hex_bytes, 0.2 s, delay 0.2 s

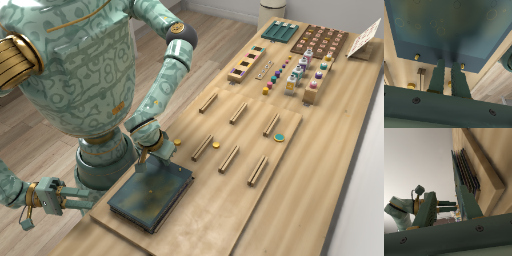R -312 728 493, 99 6 -9, -7 100 -5, 40. L -110 735 635, 15 95 27, -86 -1 51, 12. Base. Camera 813, -2 69 73, 100 3 0

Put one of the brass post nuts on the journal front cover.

8087FB7F5800800800A256CC7F584577F8CC4ECC26800800800
